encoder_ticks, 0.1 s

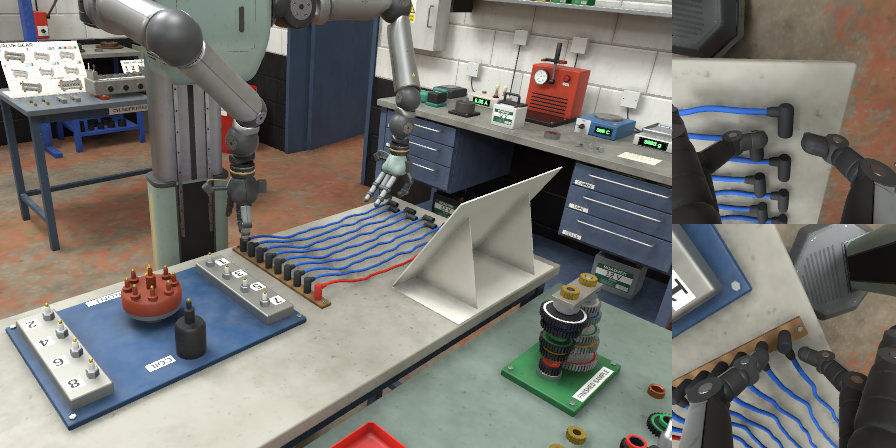R joints 87 -1 -131 115 -53 -19 36, 292 -11 65, 0 0 -100, -96 27 0, 29, tips 0 -25 145, 23 99 133, 0 22 146, -23 99 133. L joints 3 96 -63 108 -29 -10 13, 225 544 30, 1 0 -100, -9 100 0, 30, tips 0 25 129, 23 -101 131, 0 -22 130, -23 -101 131. Torso joints 914. Base. Camera 1455 -568 672, -74 53 -41, 56 82 6
3043,2037,560,3359,1448,1834,2462,29,0,-25,145,23,99,133,0,22,146,-23,99,133,2078,3138,1329,3272,1719,1936,2201,30,0,25,129,23,-101,131,0,-22,130,-23,-101,131,914,0,0,2048

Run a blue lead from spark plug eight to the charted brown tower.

3037,2036,557,3353,1450,1832,2458,23,0,-21,145,23,102,129,0,18,146,-23,102,129,2077,3130,1329,3265,1720,1935,2197,24,0,21,128,23,-102,129,0,-17,130,-23,-102,129,913,0,0,2048
